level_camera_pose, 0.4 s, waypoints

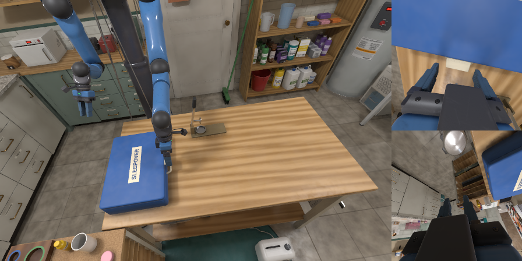R -632 611 686, -14 84 -53, 97 0 -24, 31. L -193 729 476, -5 99 -13, -13 12 98, 84. Base. Camera 837, -6 75 65, 100 8 0
R342653421486584447597500476031 L452682369495599487487512598084 B500500500

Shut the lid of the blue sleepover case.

R342653422486584447597500476063 L452673371495599487487512598088
